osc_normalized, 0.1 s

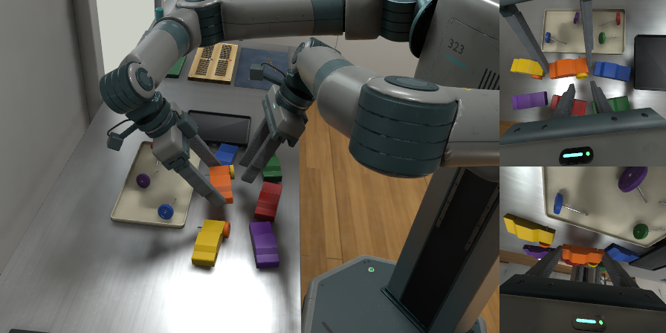R 523 -212 867, -54 24 -80, -42 -91 1, 99. L 449 -212 874, 36 -17 -92, -42 -91 0, 39. Camera 893 416 1491, -46 -64 -62, -85 53 8

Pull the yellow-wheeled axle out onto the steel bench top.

[0.000, 0.000, 0.000, 0.000, 0.000, 0.000, -0.36, 0.016, -0.011, -0.013, 0.000, 0.000, 0.000, 0.39]
